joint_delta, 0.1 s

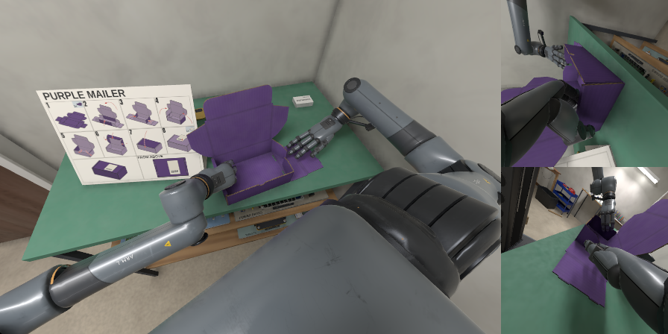R joints -23 62 24 96 109 -93 -88, 339 -496 20, 1 11 -99, 20 97 11, 28, tips 58 103 74, 33 142 97, 6 153 101, -22 144 97. L joints 47 34 -83 121 6 -49 -2, 427 -141 52, 69 -12 -72, 19 98 1, 29, tips 16 -23 123, 26 -69 124, 6 -68 124, -15 -70 120. Torso joints 665. Base. Head -35 55. Camera 109 -41 559, 47 -33 -82, -57 -82 0

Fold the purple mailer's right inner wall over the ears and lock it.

R499500501501500500500499t500500500i500500500m500501498r500500500 L568516532530686471493502t500501500i500498501m500498501r500499500 B500500500
